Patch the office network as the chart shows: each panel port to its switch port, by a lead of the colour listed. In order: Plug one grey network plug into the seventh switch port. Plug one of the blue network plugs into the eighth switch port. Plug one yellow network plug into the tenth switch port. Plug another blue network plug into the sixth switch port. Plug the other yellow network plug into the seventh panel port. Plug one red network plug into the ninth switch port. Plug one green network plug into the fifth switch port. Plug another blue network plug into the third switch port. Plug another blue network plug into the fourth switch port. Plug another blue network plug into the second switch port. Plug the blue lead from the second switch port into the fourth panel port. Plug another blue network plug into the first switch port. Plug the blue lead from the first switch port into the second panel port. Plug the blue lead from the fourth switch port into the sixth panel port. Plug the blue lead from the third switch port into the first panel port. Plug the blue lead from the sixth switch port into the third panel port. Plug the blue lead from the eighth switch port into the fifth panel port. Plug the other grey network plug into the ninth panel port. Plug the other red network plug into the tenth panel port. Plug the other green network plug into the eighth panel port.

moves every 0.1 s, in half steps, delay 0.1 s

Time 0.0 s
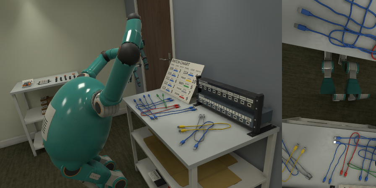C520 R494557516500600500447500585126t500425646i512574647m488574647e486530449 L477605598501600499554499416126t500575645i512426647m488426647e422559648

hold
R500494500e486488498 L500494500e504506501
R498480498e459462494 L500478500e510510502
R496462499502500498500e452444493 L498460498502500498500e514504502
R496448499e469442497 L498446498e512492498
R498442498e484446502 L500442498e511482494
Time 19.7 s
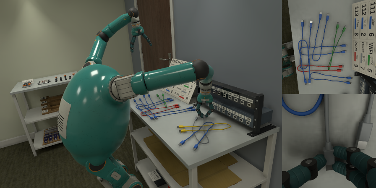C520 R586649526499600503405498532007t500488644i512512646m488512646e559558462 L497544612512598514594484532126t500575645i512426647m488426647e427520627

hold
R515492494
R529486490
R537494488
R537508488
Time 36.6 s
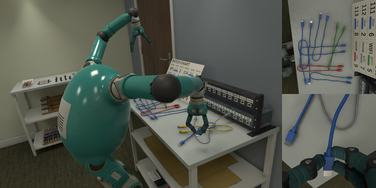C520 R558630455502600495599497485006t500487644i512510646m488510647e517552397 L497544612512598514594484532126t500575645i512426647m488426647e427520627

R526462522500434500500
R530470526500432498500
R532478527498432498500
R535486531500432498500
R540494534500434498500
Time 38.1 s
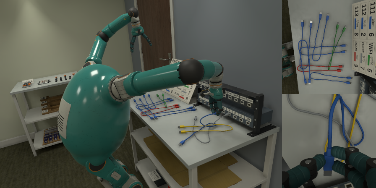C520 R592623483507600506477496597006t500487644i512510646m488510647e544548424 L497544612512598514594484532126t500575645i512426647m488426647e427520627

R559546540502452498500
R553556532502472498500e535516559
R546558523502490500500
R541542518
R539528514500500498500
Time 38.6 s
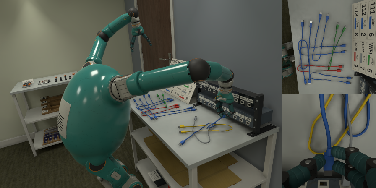C520 R606637492505600508449495586006t500487644i512510646m488510647e553553439 L497544612512598514594484532126t500575645i512426647m488426647e427520627

R524512511
R509504505
hold
hold
R508500499504502501500
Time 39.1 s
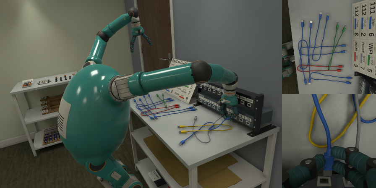C520 R610639494506599508449496586006t500487644i512510646m488510647e555555442 L497544612512598514594484531126t500575645i512426647m488426647e427520627

R518498499508504501500
R518500501506502501500
R515500504
R517500507
R520500509
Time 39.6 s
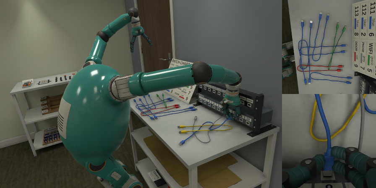C520 R614639494505599512450492586006t500487644i512510646m488511647e556557444 L497544612512598514594484532126t500575645i512426647m488426647e427520627

R520498509
R515500508t500530482
R507498503t500523488i500483492m500480490
R498498498t500509497i500495498m500493497
Rt500498501i500503501m500503500
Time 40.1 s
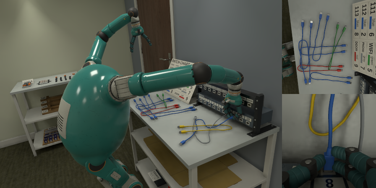C520 R616639495504599512450492586006t500487644i512511646m488511647e557558446 L496543612512598514594484531126t500575645i512426647m488426647e427520627

R498500498t500497501i500504501m500504500
R496500499t500497501i500504501m500504499
R496500499i500503500
Ri500501500m500501500
hold
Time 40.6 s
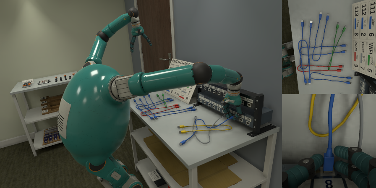C520 R615639495505599512450492586015t500484646i512516647m488516646e556557444 L497544612512598514594484532126t500575645i512426647m488426647e427520627

Rt500505500i500495500m500496500
Rt500506500m500495500
Rt500506500i500495500m500495500
Rt500502499i500499500m500499500
Rt500514493i500489495m500490495
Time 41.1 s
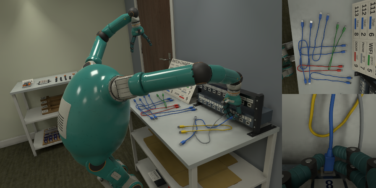C520 R615639494505599512450492586009t500487647i512513647m488513647e556557444 L497544612512598514594484532126t500575645i512426647m488426647e427520627

Rt500528485i500478490m500478490
R502500502t500535477i500472485m500472485
R511500504t500534478m500473486
R520498509
R522498513
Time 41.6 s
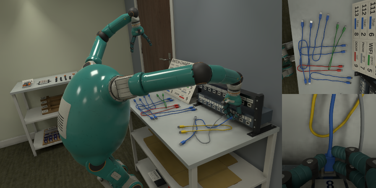C520 R615639494504599512450492586006t500489645i512511646m488512646e556557445 L497544612512598514594484531126t500575645i512426647m488426647e427520627

R520498511
R505498503
R494498499e494486487
hold
R494500501
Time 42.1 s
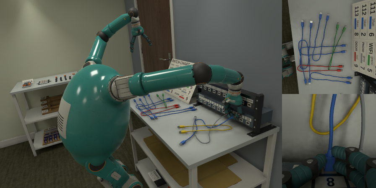C520 R616639495505599512450492586006t500489645i512511646m488512647e556557445 L497544612512598514594484532126t500575645i512426647m488426647e427521627

hold
hold
hold
hold
hold
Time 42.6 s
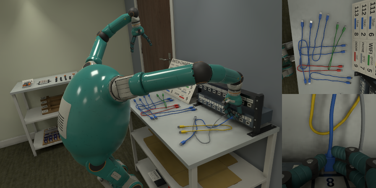C520 R616639495506599512450492587006t500489645i512511646m488512647e556557445 L497544612512598514594484532126t500575645i512426647m488426647e427520627

hold
hold
hold
hold
hold
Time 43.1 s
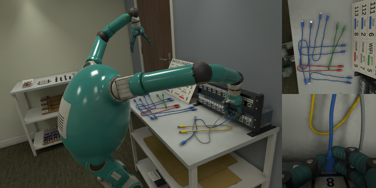C520 R616639495506599512451492587006t500489645i512511646m488512647e556557445 L497544612512598514594484532126t500575645i512426647m488426647e427520627

hold
hold
hold
hold
hold
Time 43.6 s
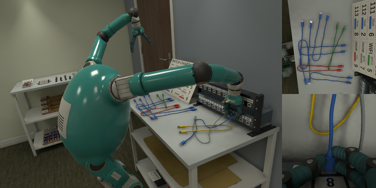C520 R616639495506599512451492587006t500489645i512511646m488512647e556557445 L497544612512598514594484532126t500575645i512426647m488426647e427520627

Rt500532480i500474487m500474487
Rt500522487i500483491m500482491
Rt500504497i500498498m500497498
Rt500492500i500507500m500506500
Rt500491500i500509500m500507500
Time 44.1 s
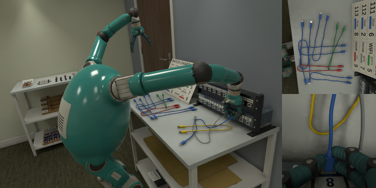C520 R616639495505599512450492587008t500487645i512512646m488513646e556557445 L497544612512598514594484532126t500575645i512426647m488426647e427520627

Rt500492501i500509501m500507501
Rt500496500i500504500m500504500
Rt500499500m500501500
Rt500501500i500499500
hold
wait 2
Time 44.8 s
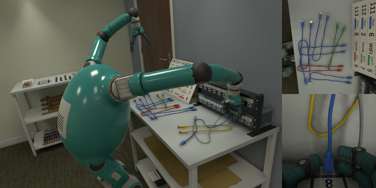C520 R615639495505599512450492586023t500480645i512519646m488519647e556557445 L497544612512598514594484532126t500575645i512426647m488426647e427520627

R491476495500498500500t500498500i500502500m500502500
R478454491500492500500
R456448492498480500500
R435458500496470501500
R425476524494464503500
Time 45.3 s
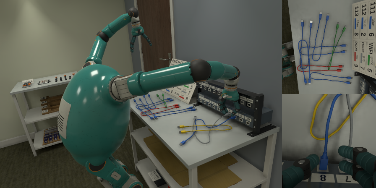C520 R607629494504599511439493579026t500478645i512521646m488521647e552551437 L497544612512598514594484532126t500575645i512426647m488426647e427520627

R419492551494460503500e497484505
R419502569494460501500e506486525
R418504575494460501500e509490533
R418510575494460501500e513494543
R418518573494458501500
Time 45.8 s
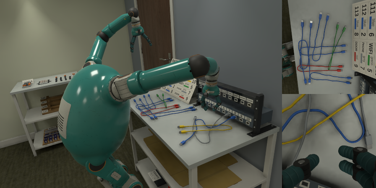C520 R584629511500600506414497552026t500478645i512521646m488521647e554548444 L497544612512598514594484532126t500575645i512426647m488426647e427520627

R425530568496460501500
R436538558496464501500
R463526534498478500500
R488508512
hold
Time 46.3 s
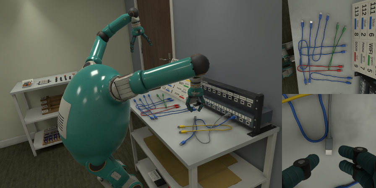C520 R571636524499600503404498528026t500478645i512521646m488521647e557550454 L497544612512598514594484532126t500575645i512426647m488426647e427520627

hold
R498514498502508500500t500504500i500496500m500496500
R493526497502514498500t500505500m500495500
R493530495502512498500t500505500i500496500m500495500e501502504
R497528496t500502500i500499500m500498500e501502508
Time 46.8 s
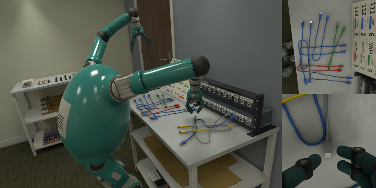C520 R570640523500600504406499535018t500482645i512518646m488517647e557551454 L497544612512598514594484532126t500575645i512426647m488426647e427520627

R500526500500502500500t500508497i500494498m500494498e503506504
R500526498t500512495i500491497m500491497
R502514500t500507497i500494498m500494498
R504506499t500496502i500502501m500503501
R502514500t500488503i500508502m500509502
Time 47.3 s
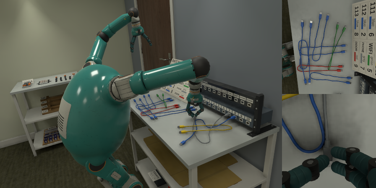C520 R571645523500600504407499536003t500490642i512511644m488511645e558553455 L497543612512598514594484532126t500575645i512426647m488426647e427520627

R502518500t500489503i500508502
R500520500
R500516500t500499501i500501501m500501501
R500510500t500506499i500495499m500495499
R502510500t500502501i500498500m500498500
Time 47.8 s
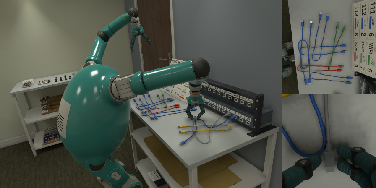C520 R571648523501600504407499536018t500482645i512517646m488517647e558555456 L496544612512598514594484531126t500575645i512426647m488426647e427520627

Rt500498501i500495500m500495500
Rt500497501
Ri500496500m500495500
Ri500495500m500495500
Ri500495500m500495500
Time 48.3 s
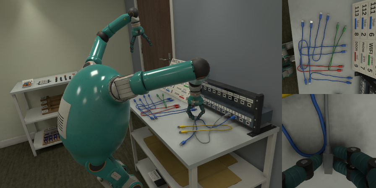C520 R571649523501600504407499536013t500482644i512512647m488512647e558555456 L496544612512598514594484532126t500575645i512426647m488426647e427521627

Ri500498500m500495500
Rt500501500i500497499m500497499
Rt500514495i500488495m500488495
Rt500526488i500479489m500479489
R498508500t500531483i500475486m500475486
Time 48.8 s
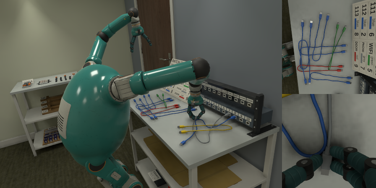C520 R571649523501600504407499536007t500484644i512508646m488508646e558555456 L497544612512598514594484532126t500575645i512426647m488426647e427521627

hold
hold
hold
R492482501500478502500
R484460504500456502500
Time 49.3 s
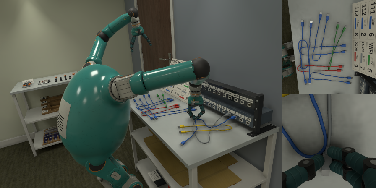C520 R570648523500600504405499530004t500486643i512506645m488508647e558555455 L497544612512598514594484532126t500575645i512426647m488426647e427521627

R468458515500444500500t500526486i500480490m500477487
R446472520500440500500t500521490i500484492m500481490e498482512
R435484522500438502500t500519491i500486493m500481490
R430490517498438502500i500489495
R430498503498438500500t500513494i500488494m500487494
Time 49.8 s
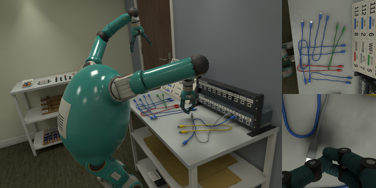C520 R556640527498600503403498475000t500496639i512500643m488500643e558551458 L497544612512598514594484532126t500575645i512426647m488426647e427520627

R431500488500440500500t500491506i500504504m500504504
R447502482500452500500t500493506e497492496
R474502488500476502500t500496504e498494498
Rt500501502
Rt500504500
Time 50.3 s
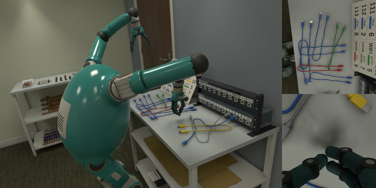C520 R545640525497600501417498444000t500490645i512503646m488503647e557550457 L497544612512598514594484531126t500575645i512426647m488426647e427520627

R502500500t500504500
R500500500500500500500t500501499i500499499m500499499
Rt500496500i500504500m500504500
Rt500490500i500511500m500511500
Rt500488500i500515500m500515500
Rt500491500
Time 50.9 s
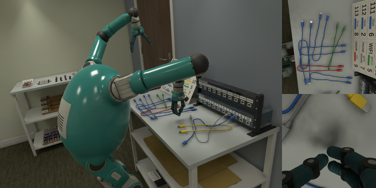C520 R545640525497600501417498444006t500486645i512510646m488510646e557550457 L497544612512598514594484532126t500575645i512426647m488426647e427520627

hold
hold
hold
hold
hold
R516474502500524500500t500498500i500502500m500502500
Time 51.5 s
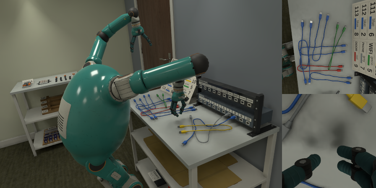C520 R545640525497600501417498444022t500480645i512519646m488519646e557550457 L497544612512598514594484532126t500575645i512426647m488426647e427520627

R535448503500550500500
R555446504498566500500
R571466503498574500500
R578504504498578500500e501498508
R572536505500572500500
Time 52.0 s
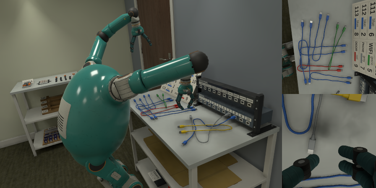C520 R559631526497600503400498494026t500478645i512521646m488521646e556547454 L497544612512598514594484531126t500575645i512426647m488426647e427520627

R543532504500544498500
R514514500
hold
hold
R499522504500492500500
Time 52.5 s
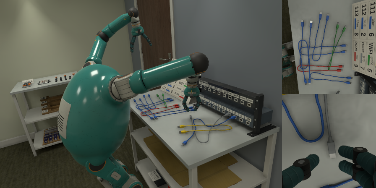C520 R567636526499600503402498521026t500478645i512521646m488521646e557549456 L497544612512598514594484531126t500575645i512426647m488426647e427520627

R497546507500486500500
R497552507500488500500
R499542504500492500500
R498536502
R498530500
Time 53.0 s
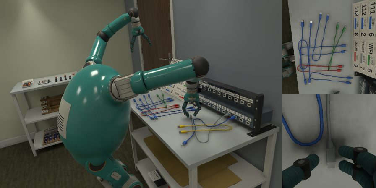C520 R566647527498600502401498513026t500478645i512521646m488521646e559555460 L497544612512598514594484532126t500575645i512426647m488426647e427520627

R500516500
R500504500
Rt500504500i500496500m500496500
hold
Ri500496500m500496500
Rt500504500i500496500m500495500
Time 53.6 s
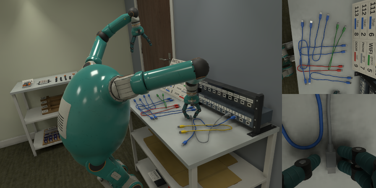C520 R566649528499600502401498513020t500481645i512518646m488518646e559556460 L497544612512598514594484531126t500575645i512426647m488426647e427520627

Ri500496500
Rt500504500i500496500m500495500
Rt500504500i500496500m500495500
Rt500501500i500496500m500495500
Rt500505498i500496498m500496498
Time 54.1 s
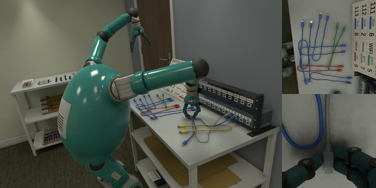C520 R566649528499600503401498513012t500484645i512513647m488513647e559556460 L497544612512598514594484532126t500575645i512426647m488426647e427520627

Rt500518492i500487494m500487494
R500504498t500529484i500479489m500479489
Rt500531481i500477488m500476487
Ri500476488m500475487
Rt500529482
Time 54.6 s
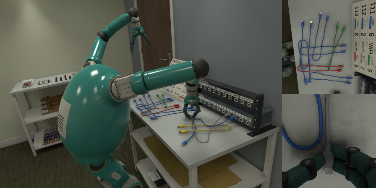C520 R566649528498600503401498513007t500487644i512512646m488511646e559556460 L497544612512598514594484532126t500575645i512426647m488426647e427520627

Rt500529483
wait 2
R494476501500478500500
R484454500500456500500e494474489
R462454506502444500500e493470497
R438470505500440500500
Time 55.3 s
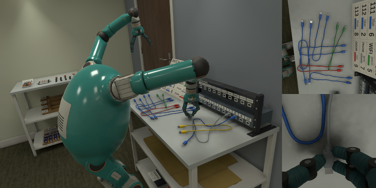C520 R563643528498600502400498492007t500487644i512512646m488511646e558552459 L497544612512598514594484532126t500575645i512426647m488426647e427520627

R425482497500438500500
R425492487500440500500
R429502470500440502500
R433508460500440502500e497496478
R443516458500448500500e497498482
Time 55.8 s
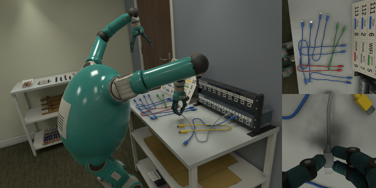C520 R544641524497600501421498438007t500487644i512512646m488511646e557550456 L497544612512598514594484532126t500575645i512426647m488426647e427520627

R454522466500458500500
R473532480498476502500
R491534491
R500524498
R500508500
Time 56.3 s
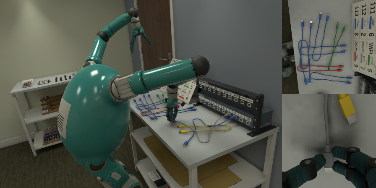C520 R536648518497600499439497420007t500487644i512512646m488511646e558553456 L497544612512598514594484532126t500575645i512426647m488426647e427520627

hold
hold
hold
Rt500517492i500486494m500485493
Rt500502500i500498500m500498500
Rt500499500i500501500m500501500
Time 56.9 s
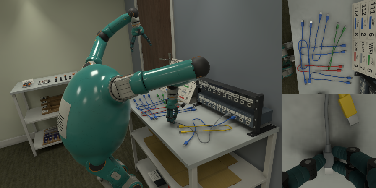C520 R536648518497600499439497421008t500487644i512512646m488511646e558554456 L497544612512598514594484532126t500575645i512426647m488426647e427520627

Rt500498500i500502500m500502500
Rt500497499i500503499m500503499
Rt500495500i500506500m500507500
Rt500494500i500506500m500507500
Rt500496501
